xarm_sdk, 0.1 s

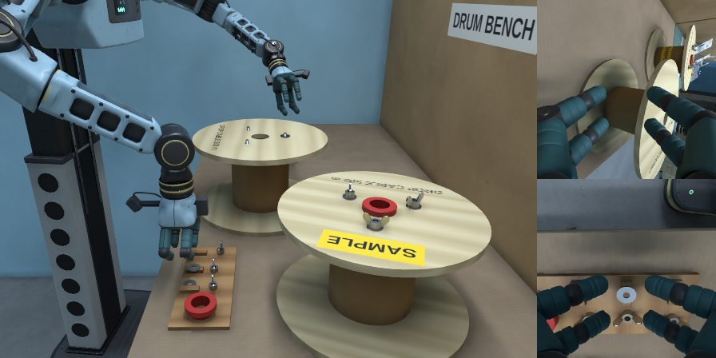R 344 -416 842, 0 0 -100, -11 99 0, 28, tips 19 -22 109, 19 22 109, -19 22 109, -19 -23 109. L 521 151 1005, 32 -78 -54, 10 -54 84, 38, tips 19 27 131, 19 -27 131, -19 -27 131, -19 27 131. Base. Camera 571 -1084 1299, -9 91 -40, 100 10 0
right.set_servo_cartesian([344.4, -415.8, 841.6, -179.8, -0.2, -173.8])
right.set_gripper_position(213)
right.move_thumb(18.7, -22.0, 109.1)
right.move_index(18.6, 22.3, 109.1)
right.move_middle(-18.6, 22.5, 109.0)
right.move_ring(-18.6, -22.5, 109.0)
left.set_servo_cartesian([520.6, 150.5, 1004.7, 122.9, -5.4, 18.7])
left.set_gripper_position(286)
left.move_thumb(18.7, 26.8, 130.7)
left.move_index(18.6, -27.1, 130.9)
left.move_middle(-18.6, -26.8, 131.2)
left.move_ring(-18.6, 27.0, 130.8)
base.move(0.0, 0.0, 0.0)

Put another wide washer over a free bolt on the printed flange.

right.set_servo_cartesian([344.3, -415.4, 821.7, -179.8, -0.2, -173.8])
right.set_gripper_position(162)
right.move_thumb(18.7, -18.0, 107.5)
right.move_index(18.6, 16.7, 106.9)
right.move_middle(-18.6, 16.9, 106.9)
right.move_ring(-18.6, -16.4, 106.8)
left.set_servo_cartesian([520.5, 150.6, 1004.8, 123.0, -5.4, 18.7])
left.set_gripper_position(292)
left.move_thumb(18.7, 27.5, 130.7)
left.move_index(18.6, -28.2, 130.7)
left.move_middle(-18.6, -27.6, 130.4)
left.move_ring(-18.6, 26.9, 130.9)
